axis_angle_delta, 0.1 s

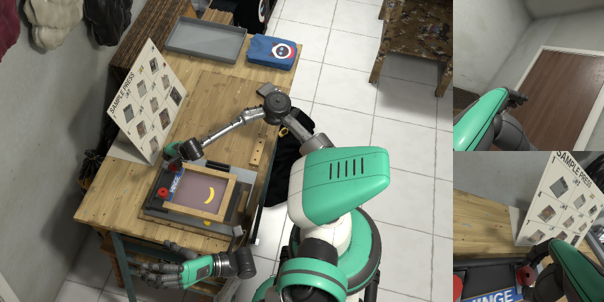R 609 -208 83, 1 -1 -100, 81 -59 2, 28, tips 6 24 123, 24 66 125, 5 69 125, -10 43 56, -22 41 51. L 451 325 457, 99 -12 -9, -15 -89 -44, 96, tips 15 12 123, 21 -106 124, 4 -106 125, -13 -107 122, -28 -104 102. Base. Camera 166 878 1640, 14 -61 -78, -96 -26 4

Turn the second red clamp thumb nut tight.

right position: 0.0 0.0 0.3; rotation: 0.00 0.02 -1.00 0.4; gripper: 3.1; thumb: 0.1 -0.1 0.0; index: 0.0 0.1 0.0; middle: 0.0 0.2 0.0; ring: 0.0 0.0 0.0; little: 0.0 0.0 0.0
left position: 0.0 0.0 0.0
base: 0.0 0.0 0.0
